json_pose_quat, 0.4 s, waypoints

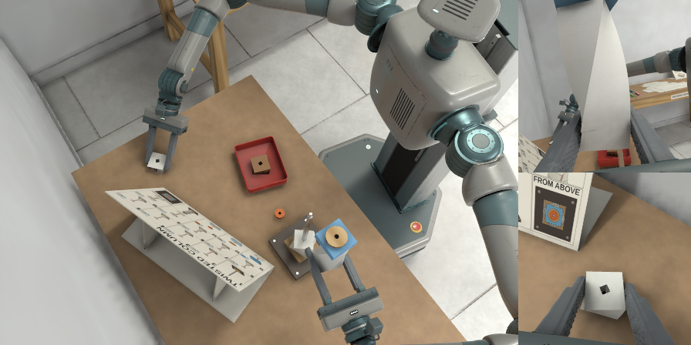R 778 -214 19, 49 49 -72, 71 -71 0, 56. L 501 306 328, -5 -100 0, -100 5 0, 56. Base. Camera 749 525 1369, -17 -39 -91, -92 40 0
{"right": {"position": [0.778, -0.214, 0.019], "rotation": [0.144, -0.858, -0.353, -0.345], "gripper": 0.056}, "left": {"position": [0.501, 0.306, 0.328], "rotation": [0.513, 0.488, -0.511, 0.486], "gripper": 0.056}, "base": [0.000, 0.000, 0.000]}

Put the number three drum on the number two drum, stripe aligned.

{"right": {"position": [0.775, -0.209, 0.049], "rotation": [0.153, -0.843, -0.387, -0.341], "gripper": 0.052}, "left": {"gripper": 0.050}}
